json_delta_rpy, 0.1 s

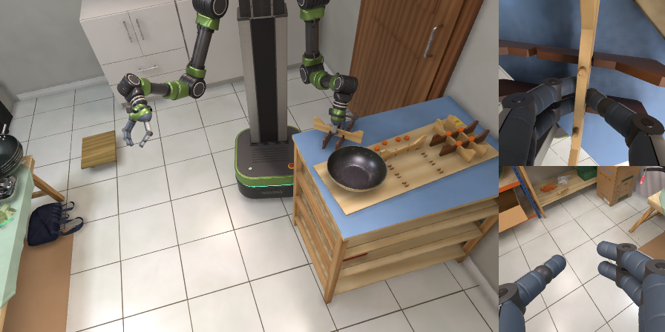R 645 -526 267, 79 -20 -57, -25 -97 0, 32, tips 0 -25 146, 12 24 147, -12 24 147. L 449 311 68, -13 10 -99, 85 -51 -16, 3, tips 0 10 145, 12 -10 146, -12 -10 146. Base. Camera 1598 -10 1206, -65 -6 -76, 1 100 -8

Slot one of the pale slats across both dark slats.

{"left": {"grip": 0.00}}
